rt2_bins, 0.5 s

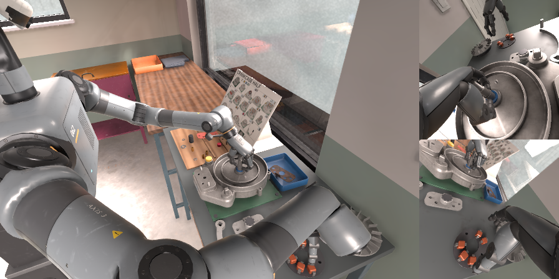R 621 -326 101, 0 -2 -100, 56 83 -2, 96, tips 17 -13 122, 29 106 123, 6 107 125, -13 40 66. L 591 26 81, -7 -3 -100, -61 80 2, 7, tips 17 -30 107, 25 -63 109, 6 -44 75, -13 -40 67. Base. Camera 286 -575 702, 24 78 -58, 93 -35 -8

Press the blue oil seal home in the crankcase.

0 128 128 128 128 128 128 0 128 128 128 128 128 128 128 128 128 128 128 128 128 128 119 128 128 128 237 128 128 128 128 128 128 128 128 128 128 128 128 128 128 128
